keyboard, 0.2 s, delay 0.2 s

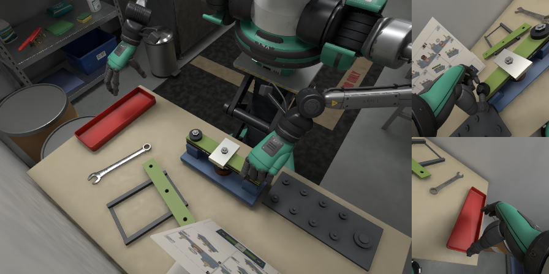R -276 586 669, 1 100 -1, -74 1 -67, 96, tips 15 -12 123, 21 106 124, 4 106 125, -13 107 122, -28 104 102. L 114 587 323, 2 100 0, 78 -2 62, 16, tips 17 -25 106, 17 -69 108, 6 -44 73, -10 -41 63, -21 -39 58. Base. Camera 1542, -2 80 60, 100 3 0

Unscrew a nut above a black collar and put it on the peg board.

L> a2 e18 x1 ring 0 0 1
